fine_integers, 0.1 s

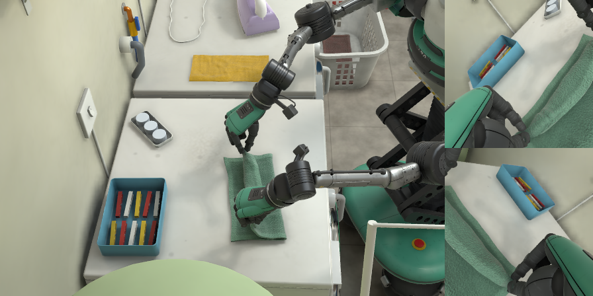R 666 49 65, 0 0 -100, 100 7 0, 0, tips 16 39 125, 16 54 126, 6 45 63, -10 43 56, -22 42 51. L 720 264 64, 1 0 -100, -81 59 -1, 0, tips 16 -39 123, 17 -55 124, 7 -45 62, -10 -43 56, -22 -42 51. Camera 965 990 1166, -17 -65 -74, -95 32 -7
66551,4853,6493,-21467,-22919,81,0,1558,3856,12549,1624,5360,12617,610,4478,6294,-1000,4307,5588,-2193,4164,5072,72025,26363,6446,-14268,27931,-58,0,1628,-3939,12316,1668,-5474,12429,654,-4529,6241,-1006,-4280,5565,-2168,-4172,5119

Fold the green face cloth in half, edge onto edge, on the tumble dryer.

67857,4453,4772,-21482,-22946,25,35,1945,7830,10464,2417,1590,10425,610,4428,6325,-992,4263,5592,-2124,4084,5131,73394,26056,4653,-14261,27885,-55,22,1918,-7094,10675,2261,-2490,10723,648,-4461,6315,-1006,-4263,5566,-2116,-4137,5152
